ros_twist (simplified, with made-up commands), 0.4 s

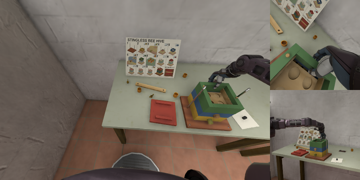R 550 -417 178, -29 0 -96, 96 1 -29, 25, tips 12 20 104, 20 58 105, 5 58 105, -8 36 47, -18 35 43. Base. Camera 125 3 647, 60 5 -80, 8 -100 0

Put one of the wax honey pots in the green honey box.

twist: {linear: {x: 0.000, y: 0.002, z: 0.014}, angular: {x: 0.00, y: 0.00, z: 0.00}}
gripper: {position: 0.034}
thumb: {thumb_x: 0.000, thumb_y: -0.002, thumb_z: 0.000}
index: {index_x: 0.000, index_y: 0.004, index_z: 0.000}
middle: {middle_x: 0.000, middle_y: 0.004, middle_z: 0.000}
ring: {ring_x: 0.000, ring_y: -0.005, ring_z: 0.010}
little: {little_x: -0.001, little_y: -0.004, little_z: 0.010}
cmd_vel: {linear: {x: 0.000, y: 0.000}, angular: {z: 0.000}}
